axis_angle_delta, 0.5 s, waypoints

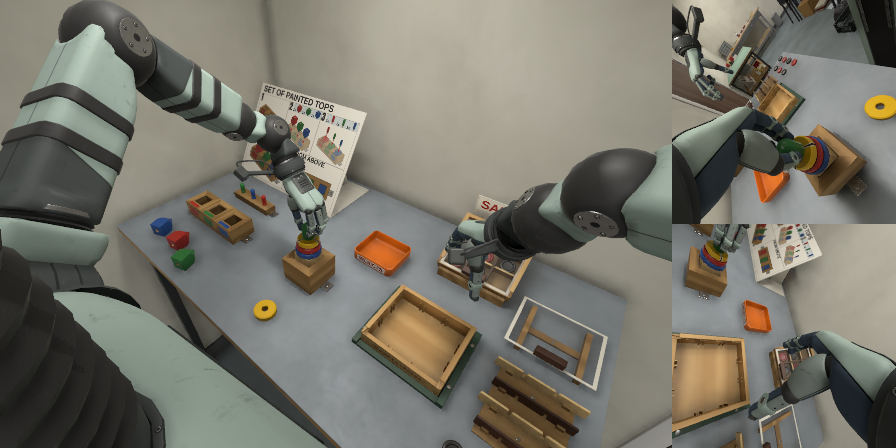R 481 -93 202, 0 0 -100, 83 56 -1, 81, tips 13 -11 103, 20 89 104, 5 90 105, -8 34 56. L 479 218 142, -1 -1 -100, 22 98 -1, 17, tips 12 -25 104, 17 -53 105, 4 -56 105, -10 -49 102. Base. Camera 81 -111 577, 65 42 -63, 54 -84 0

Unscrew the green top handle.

right position: 0.0 0.0 0.0; thumb: 0.0 0.0 0.0; index: 0.0 0.0 0.0; middle: 0.0 0.0 0.0; ring: 0.0 0.0 0.0
left position: 0.1 -0.2 0.0; rotation: 0.01 0.00 1.00 63.0; gripper: 0.3; thumb: 0.2 -1.9 -0.7; index: -0.1 1.0 -0.4; middle: 0.0 0.8 -0.3; ring: 0.0 0.0 0.0
base: 0.0 0.0 0.0
